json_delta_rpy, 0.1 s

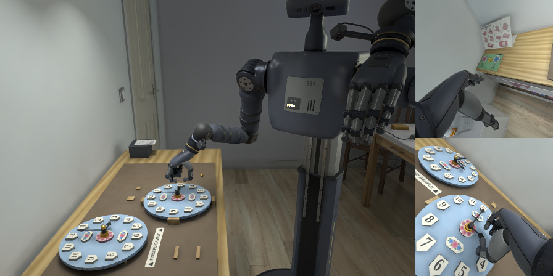R 329 -383 86, 2 7 -100, 76 -65 -3, 11, tips 17 28 106, 18 65 108, 6 43 74, -10 41 65, -21 39 59. L 477 269 455, 0 0 -100, -100 0 0, 96, tips 15 12 123, 21 -106 124, 4 -106 125, -12 -107 122, -28 -104 102. Base. Camera 1042 403 607, -71 -64 -30, -66 75 -2

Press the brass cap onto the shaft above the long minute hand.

{"right": {"position": {"x": -20.4, "y": -7.9, "z": 1.0}, "rotation": {"roll": 0.0, "pitch": -0.3, "yaw": 4.6}, "grip": 0.12}}
